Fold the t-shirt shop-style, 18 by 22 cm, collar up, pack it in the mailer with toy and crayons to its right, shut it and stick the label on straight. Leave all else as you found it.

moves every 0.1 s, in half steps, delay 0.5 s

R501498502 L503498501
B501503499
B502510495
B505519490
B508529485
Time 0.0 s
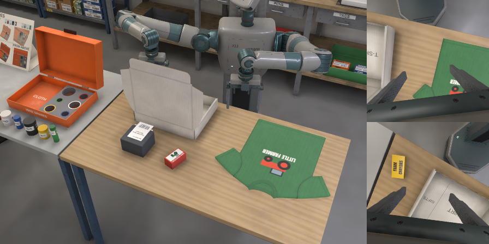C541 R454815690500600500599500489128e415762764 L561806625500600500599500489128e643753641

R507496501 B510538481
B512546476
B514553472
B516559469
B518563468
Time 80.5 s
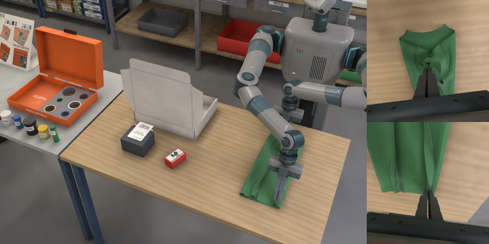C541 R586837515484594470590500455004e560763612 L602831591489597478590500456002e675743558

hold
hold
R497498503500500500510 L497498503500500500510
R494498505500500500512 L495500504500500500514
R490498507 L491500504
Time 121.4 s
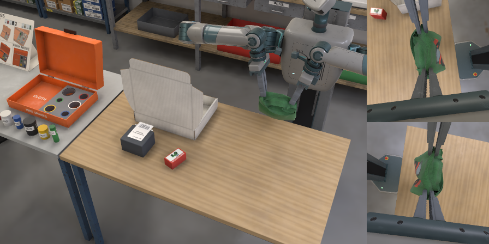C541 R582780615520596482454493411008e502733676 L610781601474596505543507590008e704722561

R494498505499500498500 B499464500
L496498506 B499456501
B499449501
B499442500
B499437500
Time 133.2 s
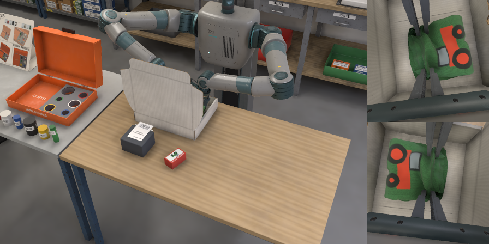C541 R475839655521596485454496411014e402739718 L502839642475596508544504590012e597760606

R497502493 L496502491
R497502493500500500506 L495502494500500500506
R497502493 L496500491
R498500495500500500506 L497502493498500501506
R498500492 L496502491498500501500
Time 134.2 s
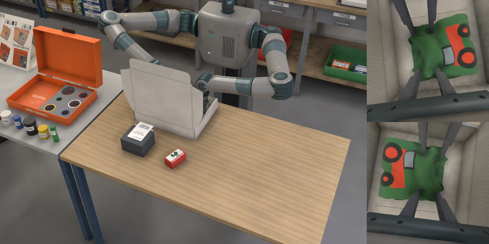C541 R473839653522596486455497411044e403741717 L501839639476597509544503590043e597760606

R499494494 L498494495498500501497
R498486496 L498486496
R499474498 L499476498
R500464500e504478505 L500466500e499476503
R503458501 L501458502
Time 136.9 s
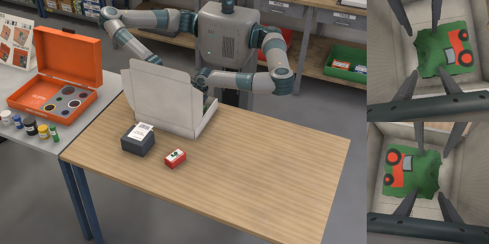C541 R472831651522596485455497411066e403736719 L500831637476597509544503590066e597755606

R516494530 L515494528504502498500
R512504521502498499500 L512504521
R507518510e501508493 L508516512
R503528503e501512488 L502528505
R503532501502500499506 L501532502500500500506
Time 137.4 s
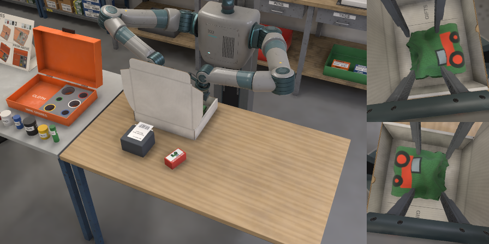C541 R475830656523597488455499411076e403735720 L503830643477597511544501590076e597754606

R500526500 L499526498
R499520498500500500507 L499520498500500500503
R498516496 L501516497
R499516498500500500504 L501516497500500500503
R499516498 L500516496e496510500
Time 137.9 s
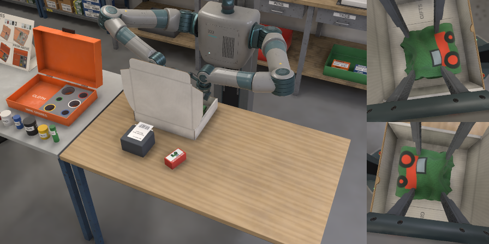C541 R477832659524597489456501410076e403735720 L504832646477597512545499589076e598756606

R499516498 L500516496500500500503e496508500
R497512497 L500514496e496508500
R497510497498500501505 L501512497500500500503e502506499
R498508496 L501508497
R499508498500500500503 L501508497500500500503
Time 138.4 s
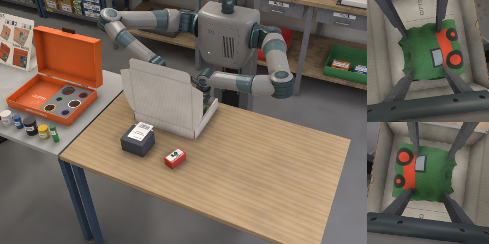C541 R477836659524597490456501410088e403738718 L504836645478597513545499589088e597759606

R499506498500500500500 L501508497
R499508498500500500504 L501510497500500500504
R498506496 L500508496
R498504496500500500505 L500506496500500500505
R496504495 L500506496
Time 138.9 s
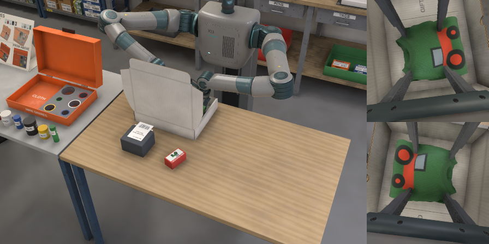C541 R476839658524597489456501410096e402740718 L504839644477597512545499589096e597760606

R496504495498500501504 L500504496500500500505
R496502495 L499504494
R496502495499500503505 L499504494500500500504
R496502495 L501504493
R496502495499500503504 L502502495498500501505
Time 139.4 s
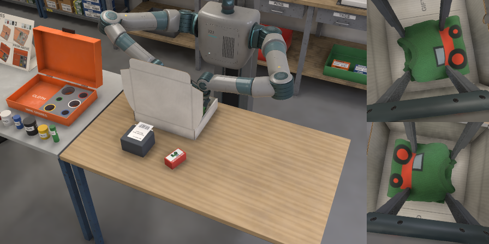C541 R475840657524596490456502410105e402741717 L503840643477597512545499589104e597760606

R496502495 L501502493
R496502495498500501504 L499502494498500501504
R496502495 L501502493
R494502496 L501502493
R497496497 L502496495
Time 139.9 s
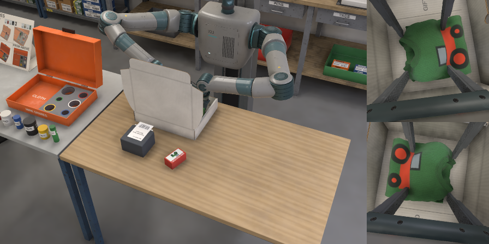C541 R475840656524597490455502410117e402741717 L503840642478597513545498589117e597761606

R497488499 L500488496
R500482500 L499482498
R500476500 L500476500
R501468502e502480505 L501468502
R501460502e503476507 L501460502
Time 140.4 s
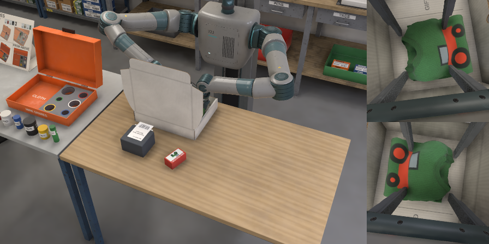C541 R474840655524596490455502411122e402742717 L503840641477596514544498590122e598761606

R501456502 L503456501
R503454501 L503454501
R503454501 L501454502
R503454501 L501454502
R501468502 L501468502
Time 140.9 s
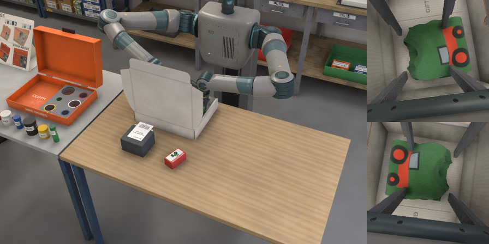C541 R473836655524597489455501410121e402740718 L503836640477597513545499589122e598759606

hold
hold
hold
hold
hold
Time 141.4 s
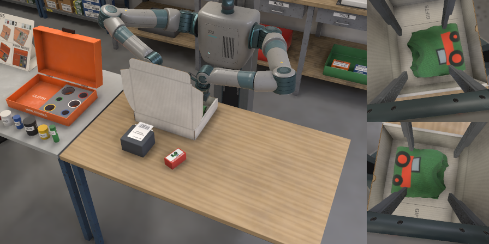C541 R474827655524597489455501411121e403735721 L503827640477597513545499589122e599754606

R510498513498500501475 L507498516498500501475
R517500527496500502460 L514500531496500502460
R525500539495500502460 L519500542495500502460
R527500545495502502462e500488509 L519502546495498502460
R527502545e501486506 L520502548496498502465
R526502543496502502474 L520502548496498502469
R524502544496500502500 L522502547496500502500
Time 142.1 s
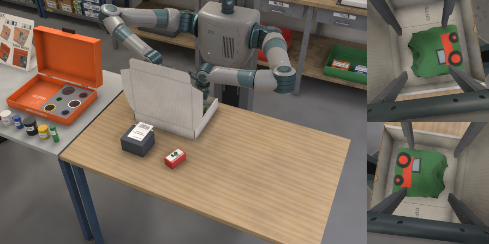C541 R473826655524597489455501410121e403734721 L503826640477597513545499589122e599753607

R526504543496500502490 L521504545496500502490e492492502
R524514538 L517514538496500502500
R518524529498500501490 L513524529498500501490
R514534522 L508534523
R510538517 L506538519
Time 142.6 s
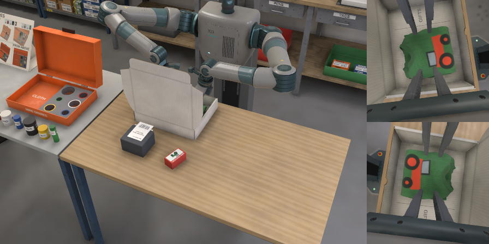C541 R478826663522596486455497411020e402731723 L506826649476597509544503590020e599751607

R507536510 L506538513500498500500
R503534503498500501500 L502534504498498501500
R500532496e500520487 L499532498
R499532494496502502500e502516486 L498530495496500502500
R494522487496502502500e502514490 L494522487495500502500
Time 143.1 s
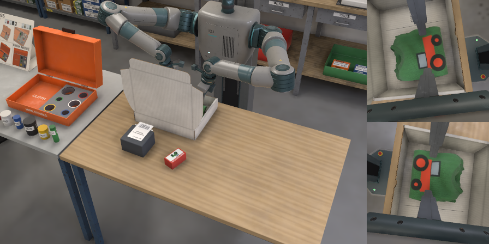C541 R482829669521596484455495411000e402732723 L509829656475596507544505590000e597752607

R493512484495502504500 L494512483495498502500
R490504478494502505500 L490504478493498503500
R489502476493502503500 L489502476493498503500e502498499
R488500475493502503500 L488502475493498503500e500496500
R487500475493502503500 L488500475493498503500
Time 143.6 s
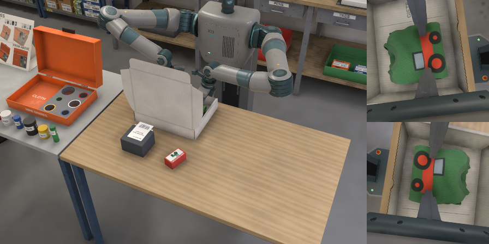C541 R483837670521596483455494411000e402736720 L509837657474596506543505590000e596757606

R488500475493502503500 L489500476493498503500
R489500476493502503500 L489500476493498503500
R490500478493502503500 L489500476493498503500
R490500478491502504500 L490500478493498503500
R490500478491504504500 L490500478491498504500
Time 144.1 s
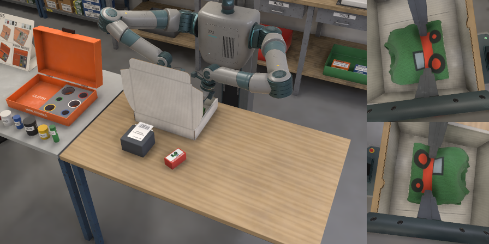C541 R481839666519596479453490412000e402738719 L507839653472596502542510590000e595758606

R490500478491504504500e500500496 L492500477492498506500
R488500479493504503500 L492500477492498506500
R488500479494502505500 L492500477494498505500
R490500478494502505500 L490500478493498503500
R490500478492502506500 L490500478493496503500
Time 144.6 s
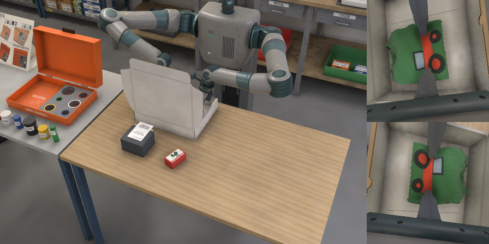C541 R478839661516595474452485413000e402739719 L505839648470595497540515590000e595758606

R490500478491502504500 L490500478491496504500
R491500480491502504500 L491500480
R493500485 L493500485495498502500
L497500493496500502500
R498500496
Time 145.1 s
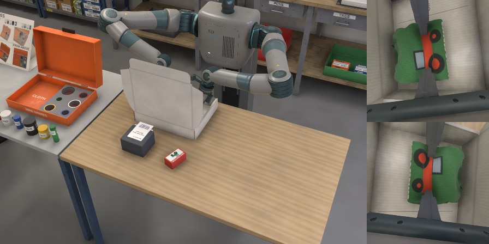C541 R476839657513594469451479415000e402739718 L503839643467594492539521590000e596758606

hold
hold
hold
R504500509502500499500 L504502509502500499500
R507500515505498498500 L508502514505502498500
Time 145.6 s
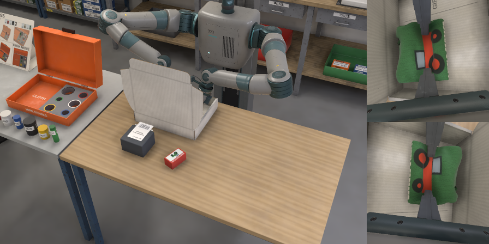C541 R474839653510593465451474417000e402740718 L501839640466593487536526590000e595759606

R510500522507498497500 L512500521507502497500
R512500525509498496500 L513500525509504496500e503494501
R514500526509496496500 L512500527509504496500
R514500526509496496500e502492499 L512500527509504496500
R513500525509496496500e502488499 L512500527508502494500
R513500525509498496500 L514500526508502494500
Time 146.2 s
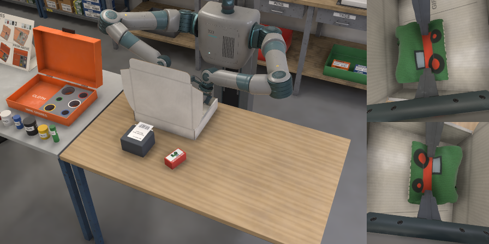C541 R474839654511593466451475417000e402740718 L501839640466593488537525590000e595759606

R513500525509498496500 L514500526509502496500
R512500525509498496500 L513500525509502496500
R512500525509498496500 L513500525509502496500
R513500523507498497500 L513500523509502496500
R513500523507498497500 L513500523507502497500
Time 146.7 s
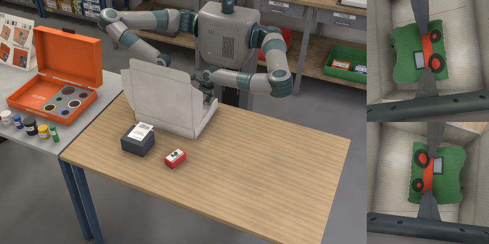C541 R476839658514595471452481414000e402739718 L503839644468595493539519590000e596757606

R513500523507498497500 L513500523507502497500
R513500525507498497500 L512500525505502498500
R513500523505498498500 L512500525507502497500
R511500524505498498500 L511500524507502497500
R511500524505498498500 L513500523507502497500
